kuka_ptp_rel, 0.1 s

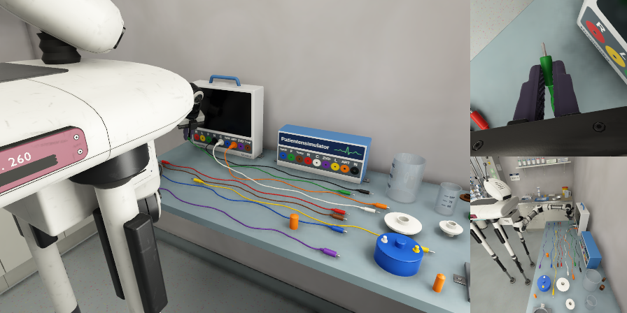R joints -64 104 93 77 -81 -84 -75, 829 336 75, 20 37 -91, 88 -48 0, 10. Torso joints 549. Base. Camera -103 -472 535, 77 47 -42, 51 -86 -2

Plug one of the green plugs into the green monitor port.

PTP_REL {A1 -0.74, A2 0.22, A3 -0.24, A4 0.98, A5 -0.96, A6 1.34, A7 3.51}
GRIP(0.4)
